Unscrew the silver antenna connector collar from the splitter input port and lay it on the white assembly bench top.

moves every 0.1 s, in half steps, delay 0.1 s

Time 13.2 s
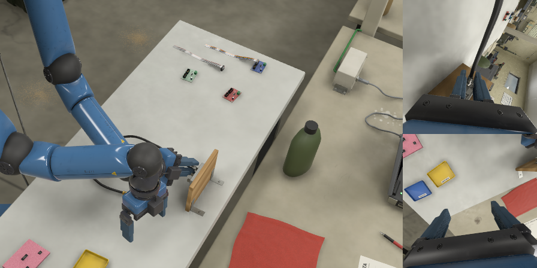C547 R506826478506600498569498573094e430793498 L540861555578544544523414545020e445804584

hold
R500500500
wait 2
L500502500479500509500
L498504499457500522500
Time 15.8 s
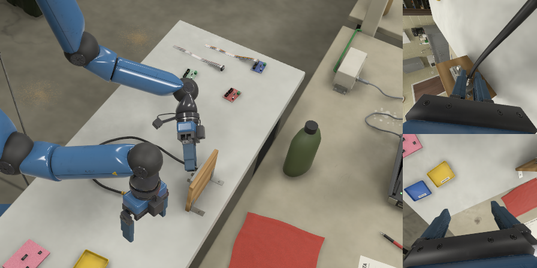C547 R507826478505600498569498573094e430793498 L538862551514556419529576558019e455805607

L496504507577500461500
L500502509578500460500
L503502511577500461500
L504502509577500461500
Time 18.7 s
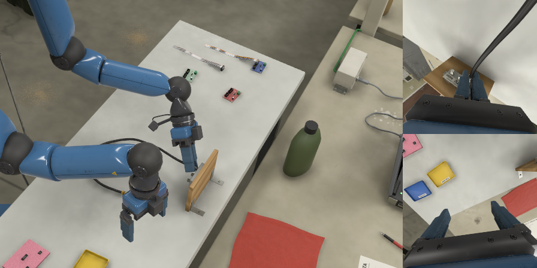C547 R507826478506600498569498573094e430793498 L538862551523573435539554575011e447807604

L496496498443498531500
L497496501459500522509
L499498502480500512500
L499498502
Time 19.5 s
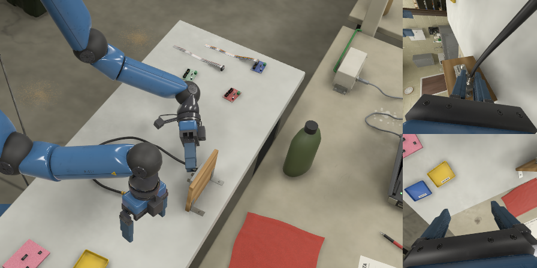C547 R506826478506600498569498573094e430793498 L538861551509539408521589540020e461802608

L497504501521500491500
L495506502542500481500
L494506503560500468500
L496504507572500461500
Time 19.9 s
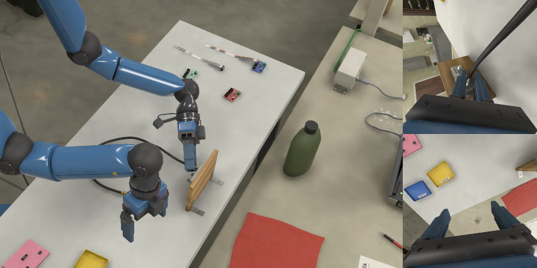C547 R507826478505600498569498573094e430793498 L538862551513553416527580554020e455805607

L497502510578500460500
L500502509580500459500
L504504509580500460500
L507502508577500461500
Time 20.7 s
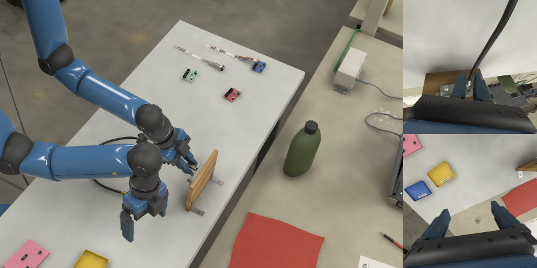C547 R507826478506600498569498573094e430793498 L538862555559580507542461582020e439809597

L508494502565500466500
L507494499547500475489
L504496502527498487500
L499498502509500496500
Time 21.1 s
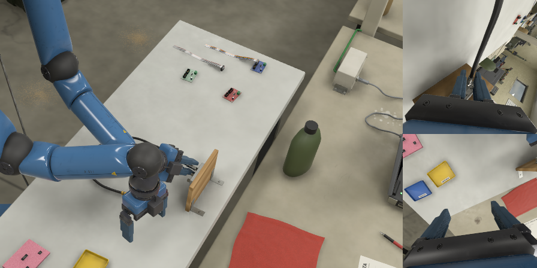C547 R506826477506600498569498573094e430793498 L540861555577551540527419552020e444806587

hold
hold
hold
L497502501480498512500
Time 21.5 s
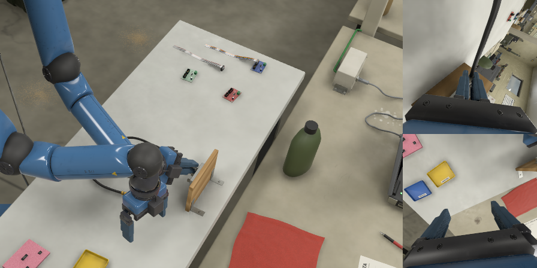C547 R507826478506600498569498573094e430793498 L540861555578547541525416549011e444805586

L497504501457498522500
L496508500438500533500
L496508498426500538500
L495508497422500540500
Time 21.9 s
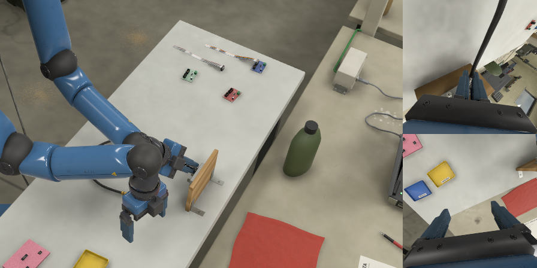C547 R506826477506600498569498573094e430793498 L540862554568569524536439571011e442807593

L495506497424498541500
L494504495425498540500
L494504495426498538500
L494502495425498540500
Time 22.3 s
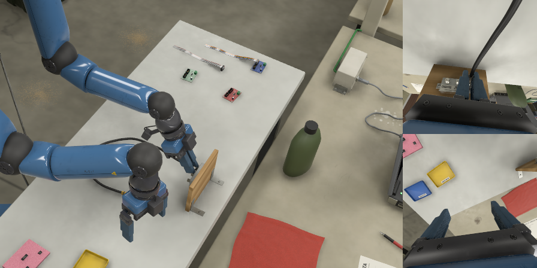C547 R506826478506600498569498573094e430793498 L539862553543587475546502589011e441808601

L494500495425498540500
L494498495427498541500
L495498497427500541500
L496496498437500535500
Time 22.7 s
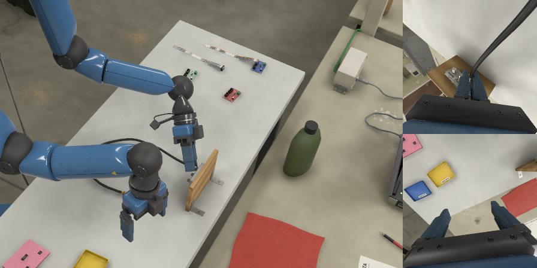C547 R507826478506600498569498573094e430793498 L538862551519567428536564569011e450807605

L496496498453498525500
L497496501471498516509
hold
hold
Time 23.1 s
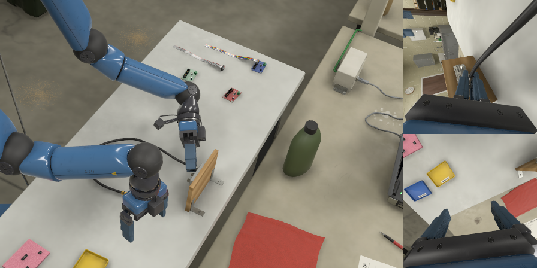C547 R507826478506600498569498573094e430793498 L538861551509537407520590538011e462802608

hold
hold
hold
L500502500512500495500
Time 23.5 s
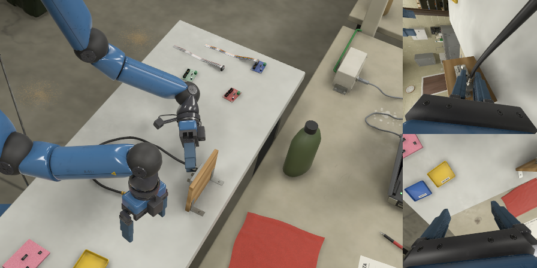C547 R506826478506600498569498573094e430793498 L538861551509537407520590538020e462802608

L499504502531500485500
L496506503550500474500
L493506505565500466500
L495504506574500462500
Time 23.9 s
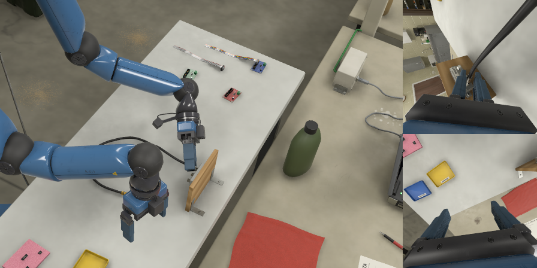C547 R507826478505600498569498573094e430793498 L538862551514555418529577557020e453806607

L500504509578500460500
L503502511578500460500
L504502509577500461500
L505502507577500461500
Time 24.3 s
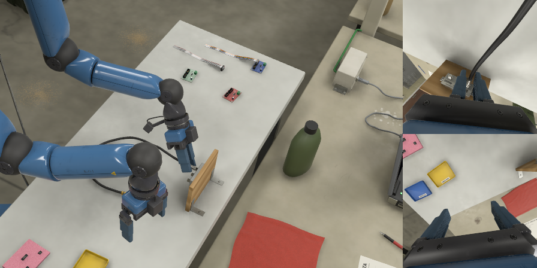C547 R506826478506600498569498573094e430793498 L537862553536585460544522587020e441809603

L508500506577500461500
L508496506578500460500
L508496506578500460500
L507494504574500462500
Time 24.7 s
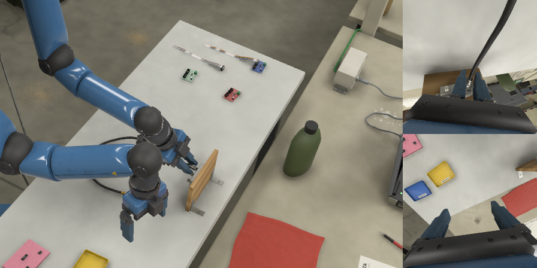C547 R507826478506600498569498573094e430793498 L538862554558581504543465583020e439808597

L507492499559500470500
L504494500538500479489
L504498502519500490500
hold
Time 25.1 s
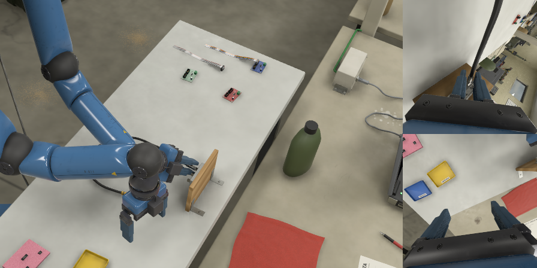C547 R507826477506600498569498573094e430793498 L540861555576551539527419553020e443806587

hold
hold
hold
L499500502494498503500
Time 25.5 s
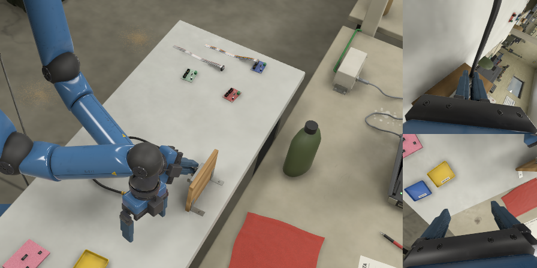C547 R506826478506600498569498573094e430793498 L540861555577549540526418551011e444805586

L497502501475498514500
L497506501456500524500
L496508500439500531500
L495508497427500536500
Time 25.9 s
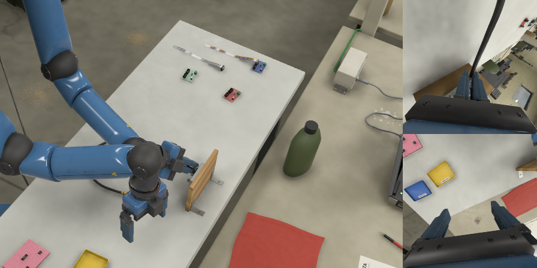C547 R506826477506600498569498573094e430793498 L540861554571564530534432565011e442807591

L495506497425500540500
L493506496425498540500
L494504495425498540500
L494502495425498540500
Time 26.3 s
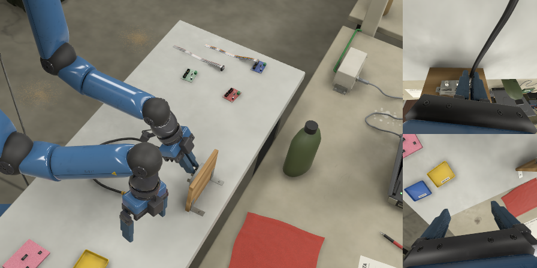C547 R507826478506600498569498573094e430793498 L539862553548586485546490588011e441809600

L494502495424498541500
L494500495423498543500
L494498495425498540500
L495496497430500538500
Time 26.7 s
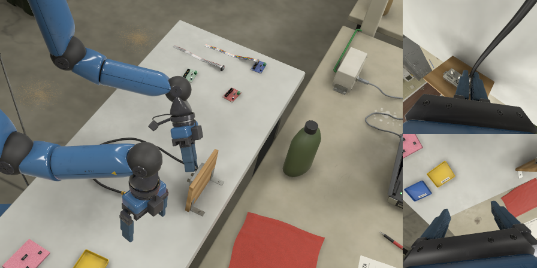C547 R506826478506600498569498573094e430793498 L538862551523572435538555574011e448807605

L496496498442500533500
L498496499456498524509
L497496501474498516500
L499498502490500506500
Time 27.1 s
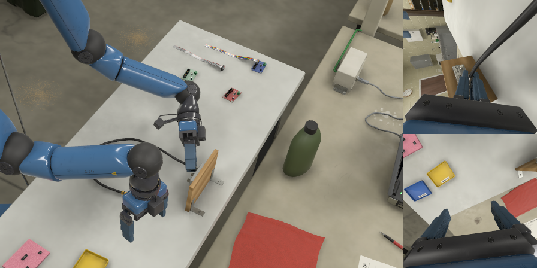C547 R507826478506600498569498573094e430793498 L538861551509538408521590539011e461802608

L499500502499500502500
hold
L497502501514500494500
L497504501533500484500
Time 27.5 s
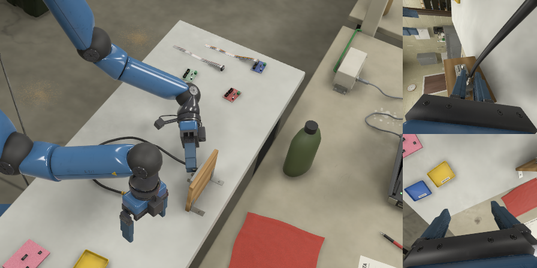C547 R506826478506600498569498573094e430793498 L538861551509534406518592535020e463801608

L494506503552500473500
L495506506568500466500
L496504507574500462500
L499502506578500460500
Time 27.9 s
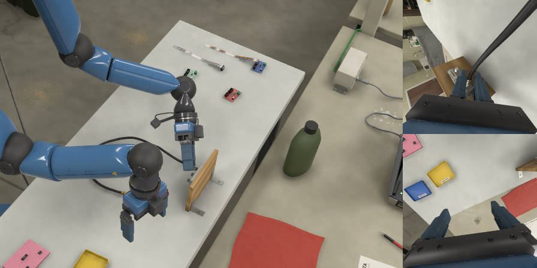C547 R507826478505600498569498573094e430793498 L537862552518564425533567566020e449807606

L503502508578500460500
L506502510578500460500
L506502510578500460500
L507500508577500461500
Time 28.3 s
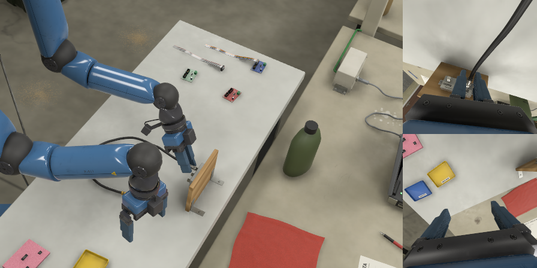C547 R506826478506600498569498573094e430793498 L537863554542587472545507589020e440809602

L508498506577500461500
L509496505578500460500
L508494502572500461500
L507494499556500471500
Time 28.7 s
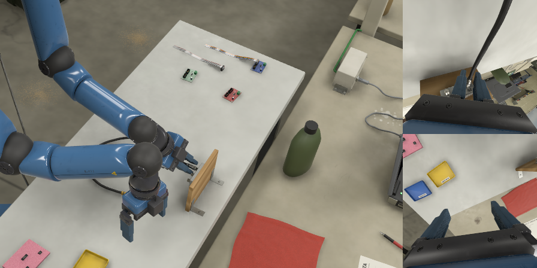C547 R506826478506600498569498573094e430793498 L539862555566572521538444574020e440808594

L504496500537500481489
L501498503518500491500
hold
hold
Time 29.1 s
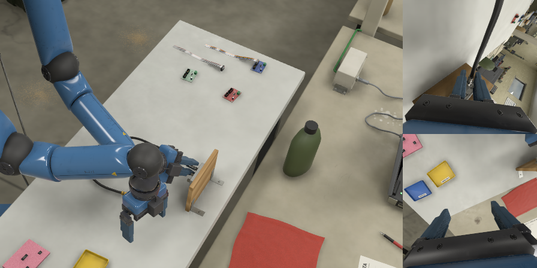C547 R507826477506600498569498573094e430793498 L540861555576551539527419553020e443806587

hold
hold
hold
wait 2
L500502500478500511500
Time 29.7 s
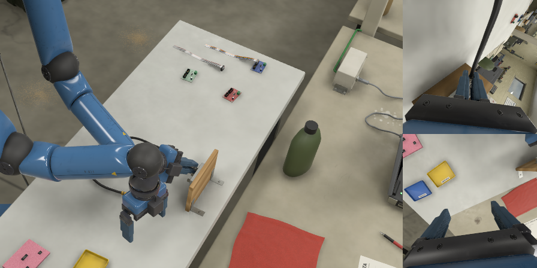C547 R506826477506600498569498573094e430793498 L540861555576551539527419553011e444806587

L498504499456500524500
L498506499440500532500
L497508496429498537500
L496506495425498540500
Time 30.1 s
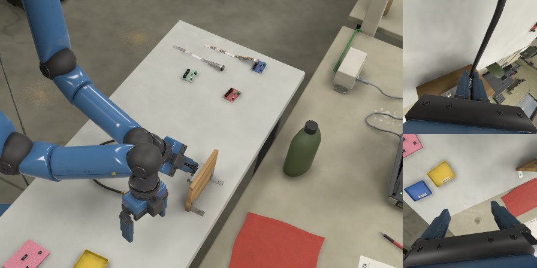C547 R506826478506600498569498573094e430793498 L540862554567571521538443573011e441808594

L496506495425498540500
L496504495425498540500
L496502495425498540500
L497502494423498539500
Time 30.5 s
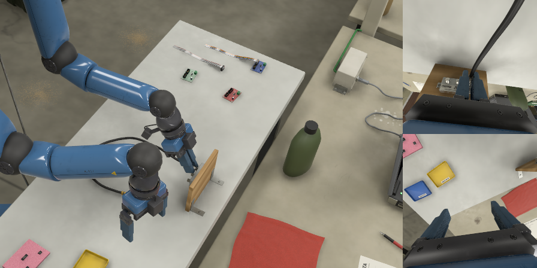C547 R506826478506600498569498573094e430793498 L539862553541587472546506589011e442808601

L497500494422498540500
L496498495427498541500
L497496496430498538500
L497496496439498534500
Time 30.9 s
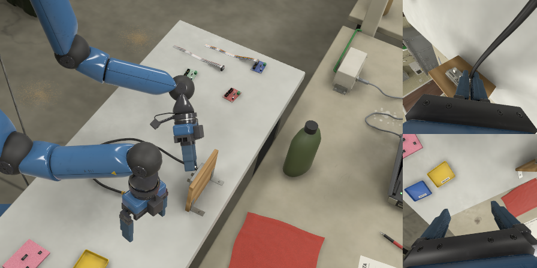C547 R506826478506600498569498573094e430793498 L538862551518564425534567565011e451806606

L498496499453498525500
L500496500468500517509
L500498500486500509500
hold
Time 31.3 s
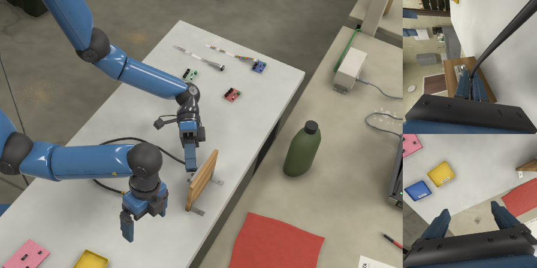C547 R507826478506600498569498573094e430793498 L538861551508533406518592534011e464801608

hold
L497500501508500497500
L496504503527500487500
L496506503546500477500
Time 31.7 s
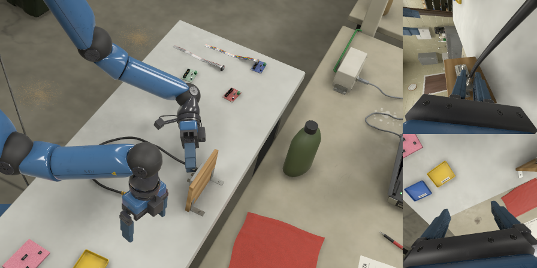C547 R506826478506600498569498573094e430793498 L538861551508534406518592535020e463801608

L495506504561500469500
L496504507570500462500
L498502508575500460500
L503504508578500460500
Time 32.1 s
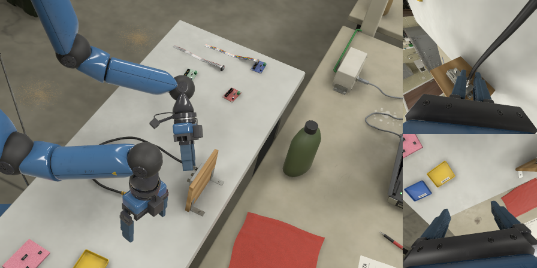C547 R506826478506600498569498573094e430793498 L537862552520568430536562570020e448807605

L504504509578500460500
L504502509577500461500
L507498508577500461500
L508498506575500460500
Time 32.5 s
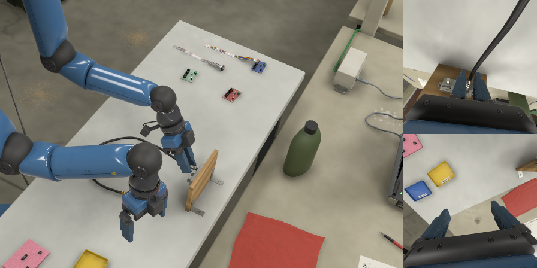C547 R506826478506600498569498573094e430793498 L537863554544587478546500589020e439809601

L508498506578500460500
L509496505578498460500
L508492502563500465500
L506492501546500477489
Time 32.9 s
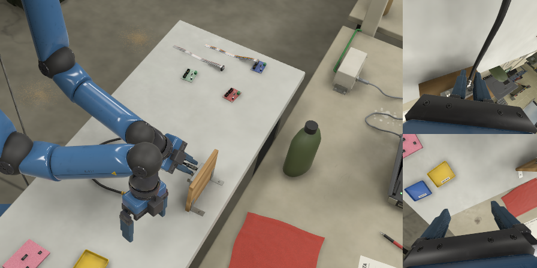C547 R506826478506600498569498573094e430793498 L539862555569568525536438570020e441808593

L504496502524500488500
hold
hold
L499500502497500501500
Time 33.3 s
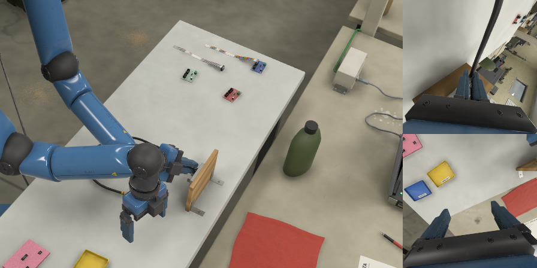C547 R507826477506600498569498573094e430793498 L540861555576553538528421555010e443806588

L499502502481500510500
L497504501462498521500
L497508501443498531500
L496508498429500537500
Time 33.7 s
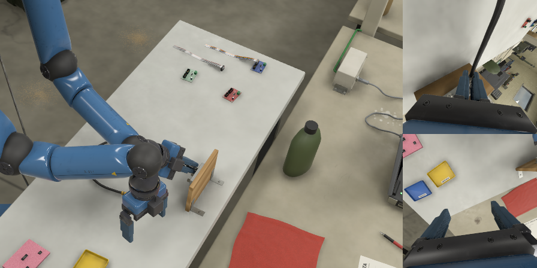C547 R506826477506600498569498573094e430793498 L540861554571564529534433566011e442807591

L495508497425500540500
L496506495425498540500
L496506495425498540500
L494504495425498540500
